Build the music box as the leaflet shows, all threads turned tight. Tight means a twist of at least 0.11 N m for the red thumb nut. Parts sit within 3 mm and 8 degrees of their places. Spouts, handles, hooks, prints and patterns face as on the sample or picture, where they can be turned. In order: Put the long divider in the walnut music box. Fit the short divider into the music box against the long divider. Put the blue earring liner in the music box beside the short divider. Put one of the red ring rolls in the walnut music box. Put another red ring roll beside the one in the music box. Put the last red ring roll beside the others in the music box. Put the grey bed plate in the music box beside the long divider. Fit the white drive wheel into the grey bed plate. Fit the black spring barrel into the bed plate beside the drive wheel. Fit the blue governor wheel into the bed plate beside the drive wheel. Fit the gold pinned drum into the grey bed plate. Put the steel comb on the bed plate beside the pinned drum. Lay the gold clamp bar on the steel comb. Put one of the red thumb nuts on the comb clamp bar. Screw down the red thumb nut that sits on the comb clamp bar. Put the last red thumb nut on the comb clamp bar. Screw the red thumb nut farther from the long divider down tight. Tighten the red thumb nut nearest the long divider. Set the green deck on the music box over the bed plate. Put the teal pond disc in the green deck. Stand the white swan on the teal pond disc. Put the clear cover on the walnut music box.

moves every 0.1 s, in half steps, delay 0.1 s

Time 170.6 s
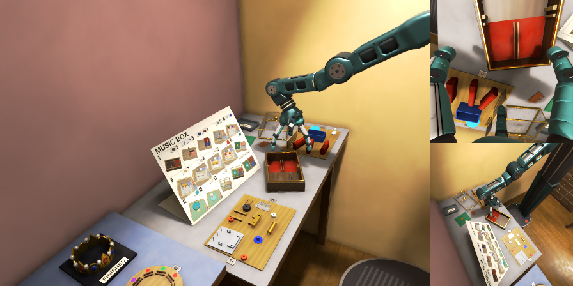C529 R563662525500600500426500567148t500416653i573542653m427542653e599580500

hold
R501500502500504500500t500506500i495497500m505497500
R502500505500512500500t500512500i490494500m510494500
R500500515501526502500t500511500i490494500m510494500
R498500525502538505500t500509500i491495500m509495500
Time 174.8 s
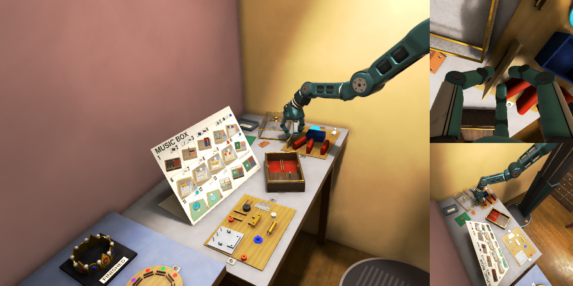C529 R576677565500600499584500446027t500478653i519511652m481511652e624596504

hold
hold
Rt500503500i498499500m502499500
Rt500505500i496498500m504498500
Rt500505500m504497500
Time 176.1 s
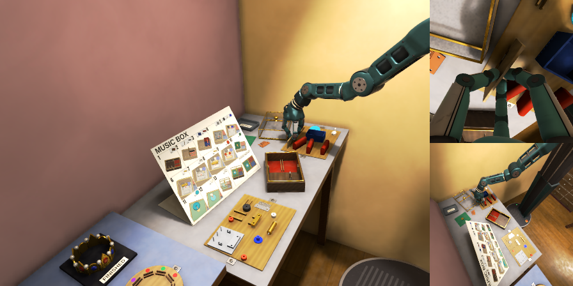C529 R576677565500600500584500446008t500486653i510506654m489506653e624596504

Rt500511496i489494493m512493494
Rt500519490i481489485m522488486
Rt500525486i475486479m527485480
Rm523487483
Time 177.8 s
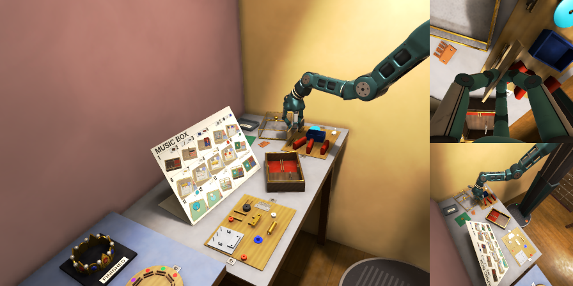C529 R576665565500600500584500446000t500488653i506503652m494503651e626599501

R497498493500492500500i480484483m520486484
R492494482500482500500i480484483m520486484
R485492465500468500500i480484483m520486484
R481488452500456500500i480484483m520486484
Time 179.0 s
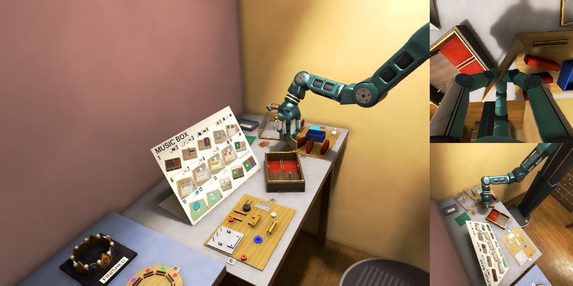C529 R563661533500600499586500551000t500488653i506503652m494503651e622601494

R472500432498430501500t501524485i481483483m519486485
R472500432498430501500t501524485i482483483m519486485
R471500430497430499500t501525485i482483483m519486485
R470500432497432499500i482482483m519486485
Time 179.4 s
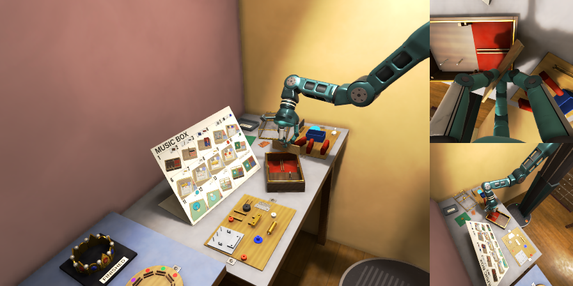C529 R556661519501600498549501587000t500488653i506503652m494503651e614598492

R475500439498440501500i482482483m518486485
R480500450498450501500i482482483m518486485
R487500466498466501500t501525485i482482484m518486486
R491498480498480501500i482482484m518486486
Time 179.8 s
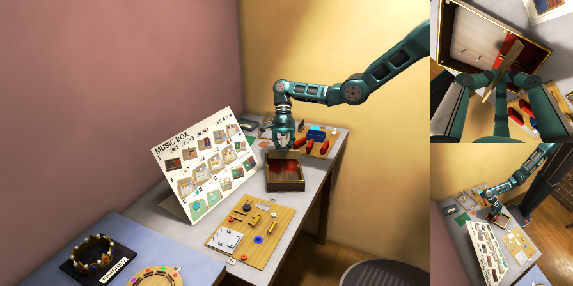C529 R552661508501600498515502599000t500488653i506503652m494503651e608595489

R496500491i482482484m518486486
Rt501525484i482482484m518486486
R500500500500500500500t501525484i482482484m518486486
Rt501525484i483482484m517486486
R500500500t501525484i483482484m517486486
R500506500t501525484i483482484m517486486e498506501
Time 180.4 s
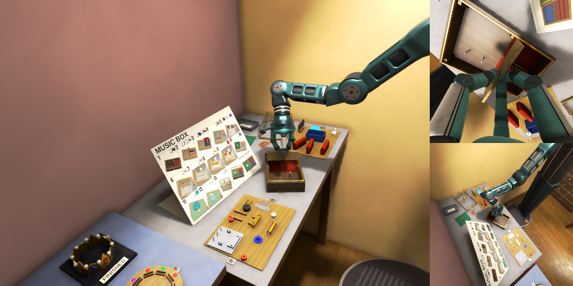C529 R552661507501600497511502599000t500488653i506503652m494503651e607595489

R500516500t501525484i483482484m517486486e498516501
R500520500t501525484i483482484m517486487e500522500
Rt501525484i483481484m517486487e500514500
Rt501525484i483481484m517486487
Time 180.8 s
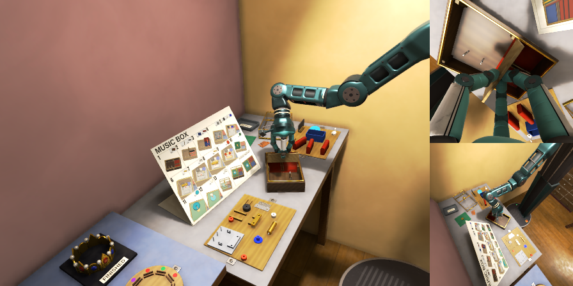C529 R552665507501600497511502599000t500488652i506503652m494503651e607598489

R500500500t501525484i483481484m517486487
Rt501525484i483481484m516486487
Rt501525484i483481484m516486487
Rt501526484i484481484m516486487
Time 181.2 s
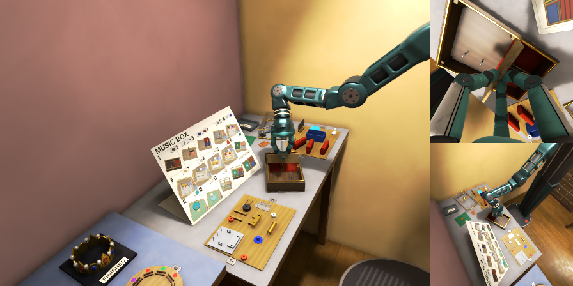C529 R551665507501600497511502599000t500488652i506503652m494503651e607598489

Rt501526483i484481484m516486487
R501502502t501526483i484481484m516486487
R503508501t501526483i484481484m516486487
R503516501t501526483i484481484m516486487
R502522499t501526484i484481485m516486488
R500526500t501526484i484481485m515486488
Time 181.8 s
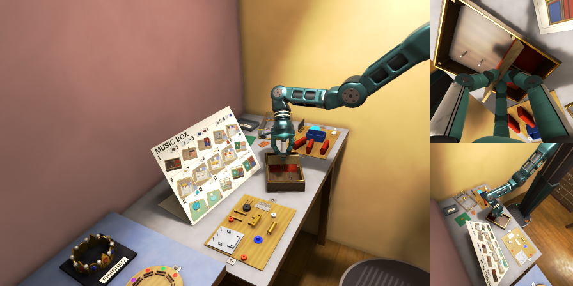C529 R552667507501600497511503599000t500488652i506503652m494503651e607597489

R500526500t501526484i484481485m515486488
R500520500t500522487i476486481m523487482
R500514500
R500508500
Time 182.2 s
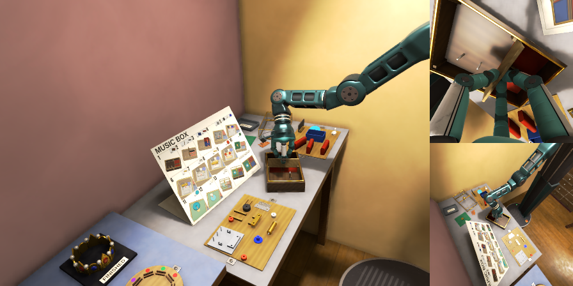C529 R552670507501600497511503599000t500488653i506503652m494503651e606596490

hold
hold
R500502500501500497500
R498504501500500496500
R498508501499500494500
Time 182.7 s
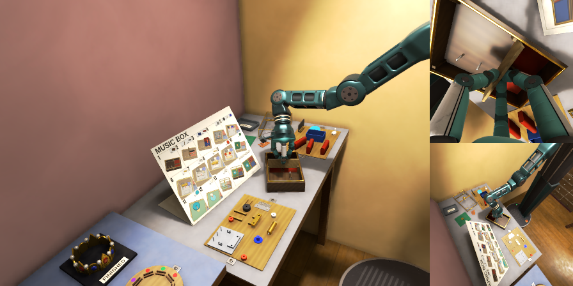C529 R552671507502600498511502599000t500488653i506503652m494503651e605596490

R498514501
R500518500
R500516500
R500512500
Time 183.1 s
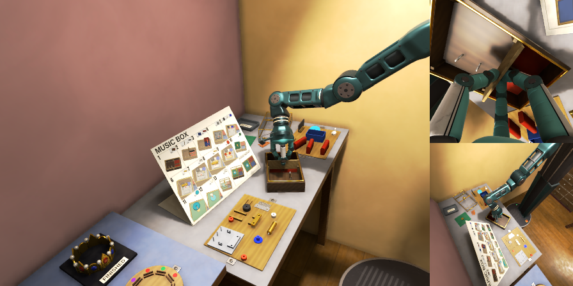C529 R552673507504600497511502599000t500488653i506503652m494503651e603593492

hold
hold
hold
R500508500e499504498
R500518500e499516498
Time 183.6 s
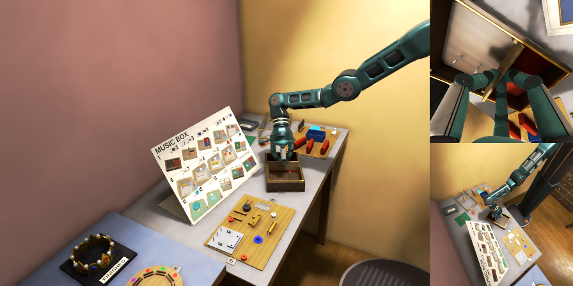C529 R552674507504600497511502599000t500488653i506503652m494503651e602593492

R500528500e499526498
R500528500e500526500
Re500514500
hold
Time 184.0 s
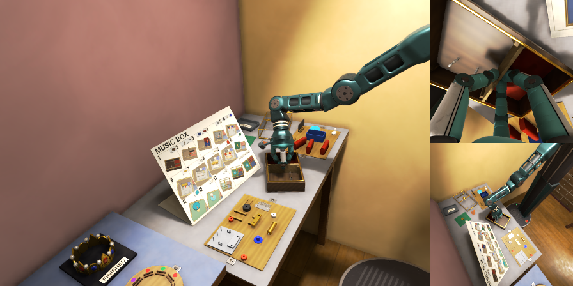C529 R552677507504600497511503599000t500488653i506503651m494503651e602597492

hold
Rt500517490i482490486m518490487
Rt500506497i493496496m506496496
Rt500499500i501500500m499500500
Rt500499500
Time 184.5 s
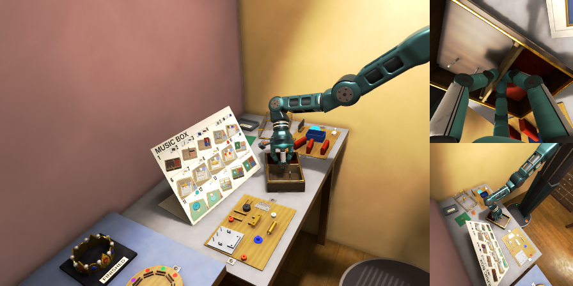C529 R552677507504600497511502599002t500487653i506503652m494504651e602597492

Rt500499500i502501500m499501500
Rt500499500m498501500
Rt500496500i506503500m494503500
Rt500495499i508505500m493504500
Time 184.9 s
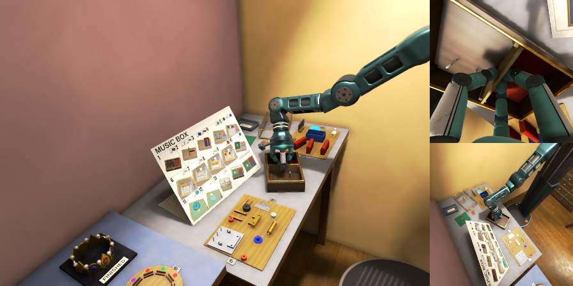C529 R552678507504600497511502599007t500484653i508505652m492505651e602597492

Rt500497499i508505500m494504501
Rt500501499i504502500
Rt500502500i501501501
R500496500
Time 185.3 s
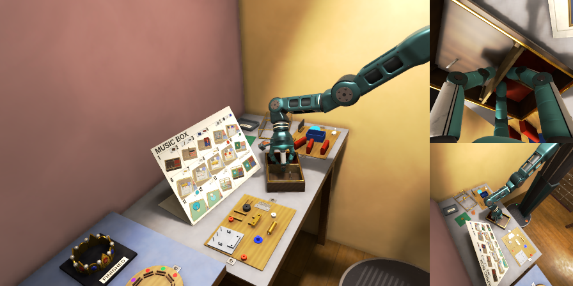C529 R552678507504600497511502599019t500482652i516509652m485509652e602597492

R500488500
R502478499
R502468499
R500462500
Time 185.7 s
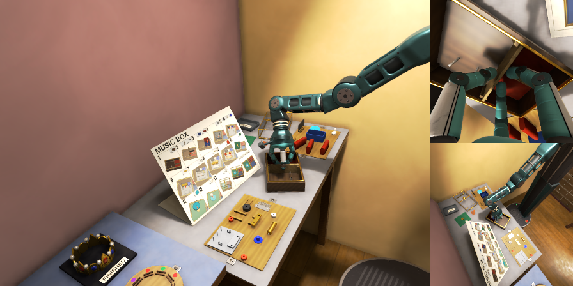C529 R552675507504600497511502599019t500482652i516509653m485509652e604600490

R500462500
R500470500
R500480500
R500490500
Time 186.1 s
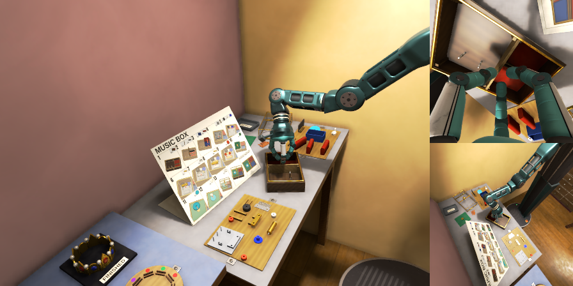C529 R552668507504600497511502599019t500482652i515509653m485509652e606601489

R500496500
hold
hold
R503488507504504505500t500496500i503502500m497502500
R507472516507510512500
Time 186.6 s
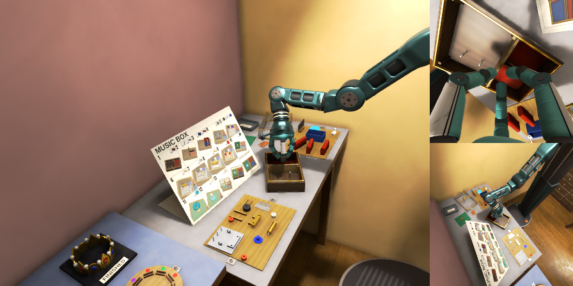C529 R552667507504600498511502599019t500482652i516509653m485509652e607602489

R517452529512520523500t500497500
R523434538515526528500
R529420546513532529500
R528410553511536524500
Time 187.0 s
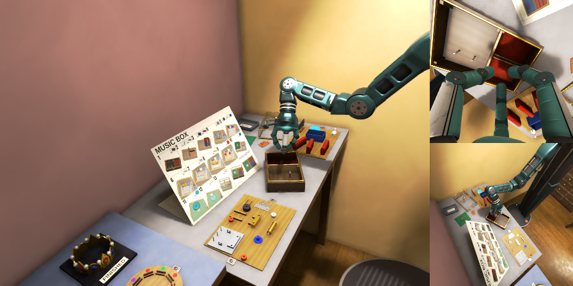C529 R555655513487599507526496596026t500479652i518511653m482510652e619611486

R528408558509538520500
R527410560506540519500
R532422571500546511500
R536434580492550501500
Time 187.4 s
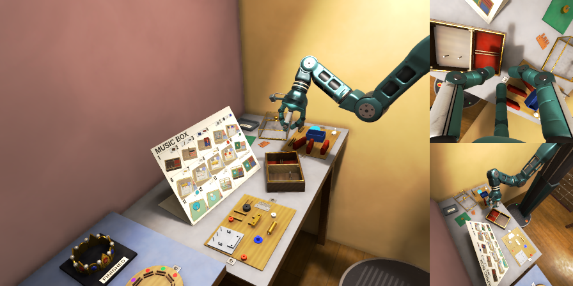C529 R560636526476596518553497585026t500479652i518511653m482510652e624612490

R540454591483556490500
R542474600475560483500
R543490601474562481500
R543496601475562483500
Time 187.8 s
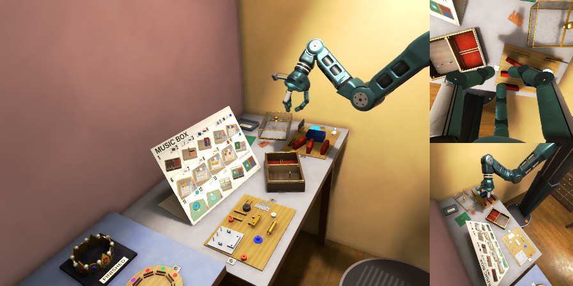C529 R569628545491599511583502556026t500479652i518511653m482510652e622603504

R544498601481562487500
R545498602487562490500
R547500602496562495500
R548500603502564499500
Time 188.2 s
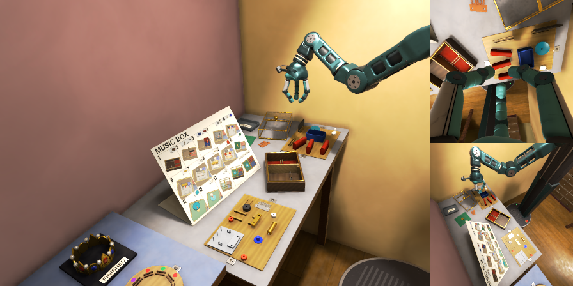C529 R579628566502600498599499514026t500479652i519511653m482510652e625593516

R548500603504562500500
R547500602505562502500
R544500594505556502500
R537500584504550500500
